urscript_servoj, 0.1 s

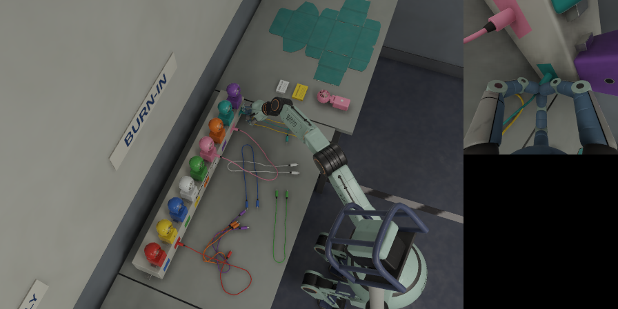R joints 37 41 56 45 38 1, 698 -394 41, 69 -8 -72, 31 -86 40, 1, tips 0 -10 133, 6 3 130, -7 6 133. Torso joints 53. Base. Camera 211 709 1868, 22 -42 -88, -92 -40 -4
servoj([0.6427, 0.7168, 0.9741, 0.7847, 0.6710, 0.0161])
rq_move(253)
set_thumb([0.000, -0.010, 0.133])
set_index([0.006, 0.003, 0.130])
set_middle([-0.007, 0.006, 0.133])
set_torso([0.053])
set_base([0.000, 0.000, 0.0000])

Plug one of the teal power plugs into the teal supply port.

servoj([0.6429, 0.7165, 0.9751, 0.7848, 0.6710, 0.0159])
rq_move(215)
set_thumb([0.000, -0.020, 0.134])
set_index([0.016, 0.009, 0.133])
set_middle([-0.018, 0.010, 0.133])
